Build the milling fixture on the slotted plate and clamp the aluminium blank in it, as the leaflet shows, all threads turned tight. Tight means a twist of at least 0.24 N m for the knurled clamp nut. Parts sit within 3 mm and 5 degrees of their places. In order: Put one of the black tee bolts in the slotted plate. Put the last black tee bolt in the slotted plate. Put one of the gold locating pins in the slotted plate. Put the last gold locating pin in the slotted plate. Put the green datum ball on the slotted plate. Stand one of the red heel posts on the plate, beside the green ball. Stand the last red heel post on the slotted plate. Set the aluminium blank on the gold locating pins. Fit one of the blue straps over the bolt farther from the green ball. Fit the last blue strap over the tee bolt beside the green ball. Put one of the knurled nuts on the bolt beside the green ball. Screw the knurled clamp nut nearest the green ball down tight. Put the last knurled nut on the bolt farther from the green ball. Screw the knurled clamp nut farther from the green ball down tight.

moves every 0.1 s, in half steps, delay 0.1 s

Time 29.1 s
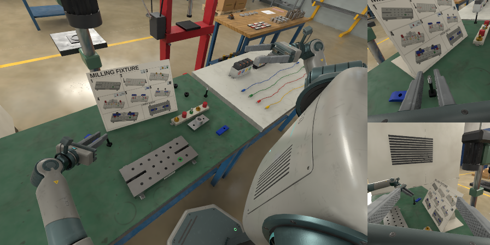C548 R583577422401512488490515598128e676619367 L428658363524543587597500474024e467631238

hold
L501496497496508502503
L500496500491516504506
L500496500484526508500
L500498500478534510504
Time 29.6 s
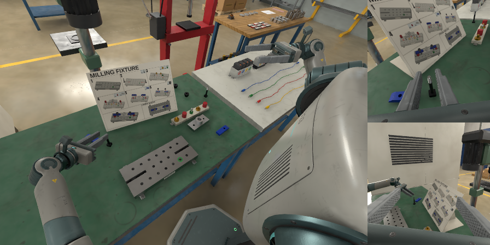C548 R583577422401511488490515598128e676619367 L428658363527545585595500469030e463628241

L500498500476540511500
L497496499475542512504
L497496499475542514500
L497496499476540515500
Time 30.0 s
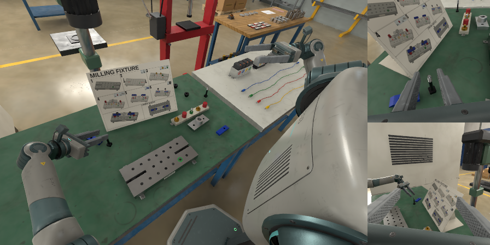C548 R583577422401512488490515598128e676619367 L428658363541557571586500449038e455616253

L497500497481536516500
L498502496484528514500
L497502495489518509500
hold
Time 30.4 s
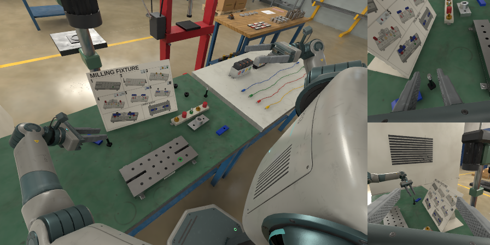C548 R583577422401512488490515598128e676619367 L427658364549568555575500434038e451606263

hold
hold
hold
L505512502500500500497
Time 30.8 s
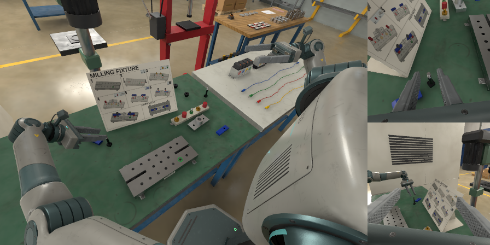C548 R583577422401512488490515598128e676619367 L427659363549570553573500432038e451605264

L507526506500500500491
L511546510
L514556511500500500494
L514560511
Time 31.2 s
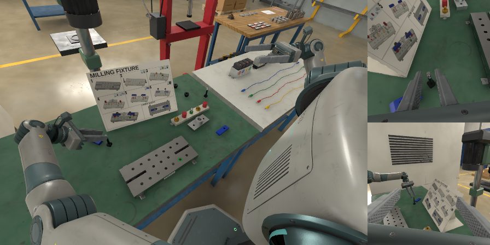C548 R583577422401512488490515598128e676619367 L428665365549569552573500432023e452606267

L514556511500500500495
L510546508
L509534505
L505520502
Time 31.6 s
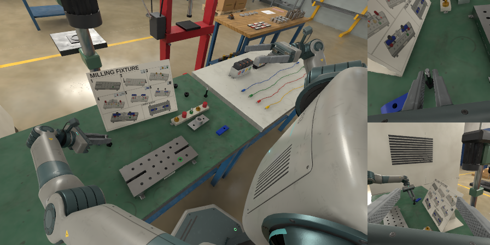C548 R583577422401512488490515598128e676619367 L430673367550569552573499432018e455606273

L502510499
hold
hold
hold
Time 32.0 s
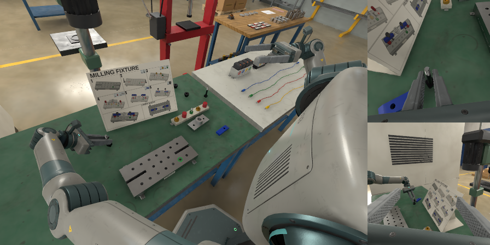C548 R583577422401512488490515598128e676619367 L430675367549569552573500432018e456606274

L503498497500498500482
hold
hold
hold
hold
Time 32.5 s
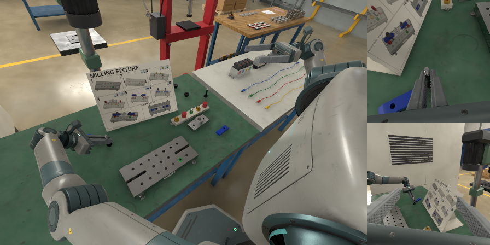C548 R583577422401512488490515598128e676619367 L430675367549569553574500432009e456607273

hold
L502478495
L504462489500498500500
L511450475502490499500
L519454460501482497500e499556397
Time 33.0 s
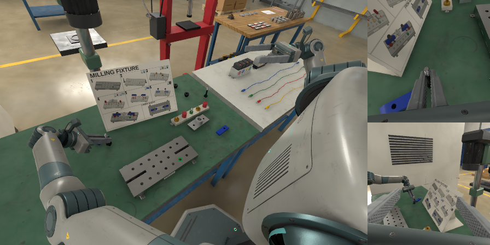C548 R583577422401511488490515598128e676619367 L431671366548570553575500434009e454609267

L528458447502476495500e507564382
L534462436502470495500e517566369
L541464422501464493500e522564353
L548468409501458493500e533564342
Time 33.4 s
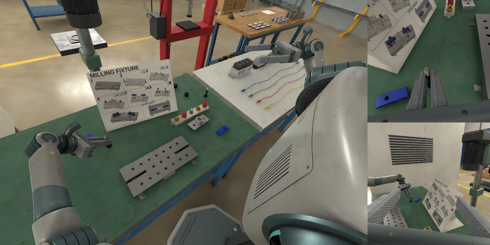C548 R583577422401511488490515598128e676619366 L436665357540569560585498447009e456620245

L552470403503454492500
L555474400503452492500
L556480397503452492500
L556486397503452492500
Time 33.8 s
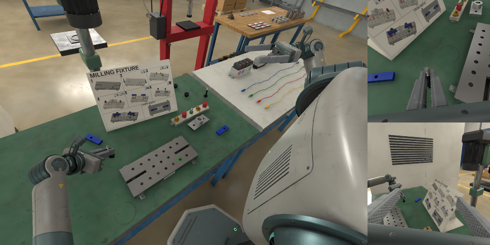C548 R583577422401511488490515598128e676619367 L444661341524568570596495472009e464629218

L553490396505452491500
L553498396505452491500
L552506397505452491500e601526374
L545522411504458494500
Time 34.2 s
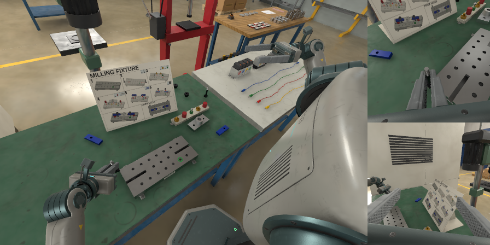C548 R583577422401511488490515598128e676619367 L452661324507565575600491499009e478633196

L534540431503468497500
L520552458501480497500
L510556478
L505544491
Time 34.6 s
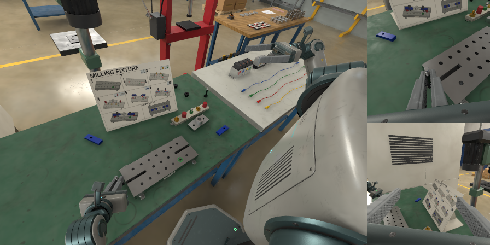C548 R583577422401511488490515598128e676619367 L457668316497565576599489513009e490636186

L503526497
hold
hold
hold
